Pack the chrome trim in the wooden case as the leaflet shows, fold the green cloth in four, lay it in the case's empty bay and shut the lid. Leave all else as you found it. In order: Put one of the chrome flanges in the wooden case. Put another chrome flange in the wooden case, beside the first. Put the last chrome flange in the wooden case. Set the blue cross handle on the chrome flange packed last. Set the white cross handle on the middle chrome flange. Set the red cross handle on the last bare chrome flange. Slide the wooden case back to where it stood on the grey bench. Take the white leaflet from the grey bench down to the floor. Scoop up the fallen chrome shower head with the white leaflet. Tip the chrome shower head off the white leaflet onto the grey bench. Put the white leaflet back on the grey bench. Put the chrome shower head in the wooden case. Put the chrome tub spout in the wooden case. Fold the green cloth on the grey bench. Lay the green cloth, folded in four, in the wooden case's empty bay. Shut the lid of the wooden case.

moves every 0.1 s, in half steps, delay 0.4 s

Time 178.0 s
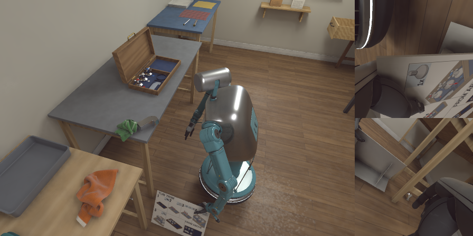C543 R532859568485597480440474424040t515509625i515584625m507544574e586768634 L541898420423561481482451414000t514461624i521450625m501447624e579784414

L496502501499500496500
hold
L500500500
hold
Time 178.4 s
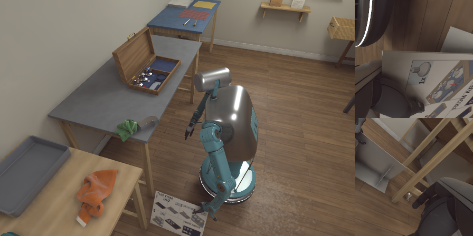C543 R532859568484597480440474424040t515509625i515584625m507544574e586768634 L539900420427565480479450416000t514461624i521450625m501448624e577784413

hold
L496504501
L492508503
L490510503
L485512504
L481510504t507460477m503509495
L479510506
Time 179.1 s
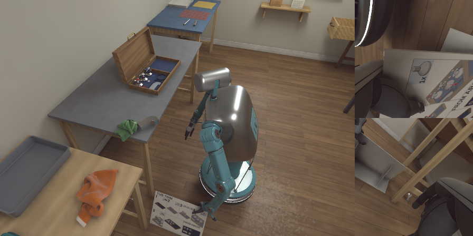C543 R532859568484597479440474424040t515509625i515584625m507544574e586768634 L539900420427566480479451416000t514461624i521450625m501448624e576784412

L478510507
L480510507
hold
hold
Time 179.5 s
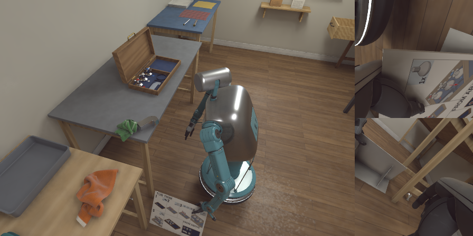C543 R532859568484597479440474424040t515509625i515584625m507544574e586768634 L538901421427566480479450416000t513462624i521451625m502449623e575785412

hold
L494502502
L499498498
L500498497
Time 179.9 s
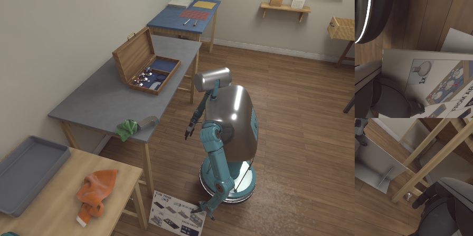C543 R532859568484597479440474424040t515509625i515584625m507544574e586768634 L536901421427566479479450416000t513462624i521452625m503449623e575785412

L502498499
hold
Li497528484m502510494
hold
L500500500499500498500t503479491i498515493m501505497
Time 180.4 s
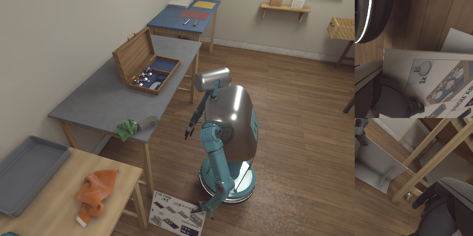C543 R532859568484597480440474424040t515509625i515584625m507544574e587768634 L536900421427566480479451416000t514461624i521451625m503448623e575784412

Lt499500500i500501500m499501500
Lt499501500i499499500m499499500
Lt499501500i498498500m499498500
Lt500501499i499497500m499498499
Lt500501499i500493501m499497500
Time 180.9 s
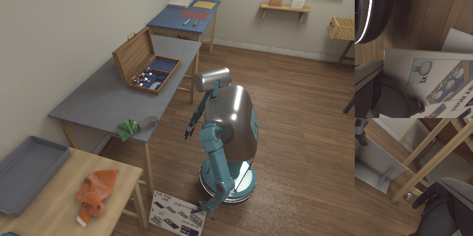C543 R532859568484597480440474424040t515509625i515584625m507544574e586768634 L536900421428566480479451416000t514462624i523451625m504448623e575784412

Lt501507499i500484500m500491501
Lt501512500i500478499m501487502
Lt501509500i500483499
Lt501503500i500494499
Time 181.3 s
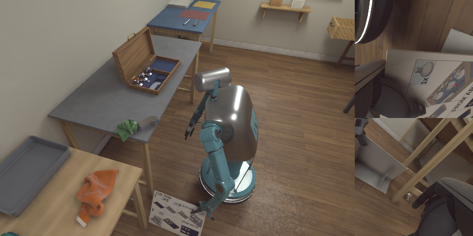C543 R532859568484597480440474424040t515509625i515584625m507544574e586768634 L537900421428566479479450416002t514465624i521450625m503446623e575784412

Li500501500
Li500503500
hold
hold
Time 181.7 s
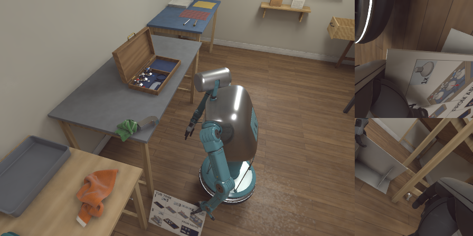C543 R532859568484597480440474424040t515509625i515584625m507544574e586768634 L536900421428566479479450416028t515475624i521430625m503434625e575784412

L492498506
L480494510
L454494519
L429496526500500497500
L411498532
L404498532
